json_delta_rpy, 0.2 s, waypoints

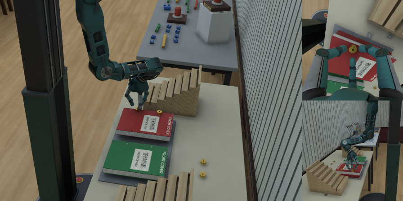R 244 205 839, 0 0 -100, 99 -12 0, 36, tips 0 -26 153, 23 13 152, -23 13 152. Base. Camera 484 -1265 1900, -10 82 -57, 99 16 6

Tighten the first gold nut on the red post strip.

{"arm": {"position": {"x": 1.4, "y": -0.6, "z": -17.4}, "rotation": {"roll": -0.2, "pitch": 0.1, "yaw": 10.7}, "grip": 0.24, "thumb": {"thumb_x": 0.0, "thumb_y": -0.2, "thumb_z": 0.1}, "index": {"index_x": 0.1, "index_y": 0.1, "index_z": 0.0}, "middle": {"middle_x": 0.3, "middle_y": 0.1, "middle_z": 0.0}}, "base": {"forward": -0.2, "left": 0.0, "turn_left": 0.0}}
